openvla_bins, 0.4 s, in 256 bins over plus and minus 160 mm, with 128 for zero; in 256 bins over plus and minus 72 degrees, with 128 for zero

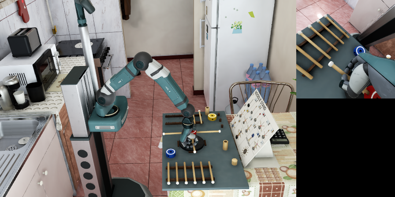R 263 273 1707, 66 68 33, -75 54 39, 0, tips 18 36 105, 19 54 108, 6 45 63. Base. Camera 1192, -8 -87 -50

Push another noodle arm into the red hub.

128 123 133 128 128 128 0 128 128 128 128 128 128 128 128 128 128 128 128
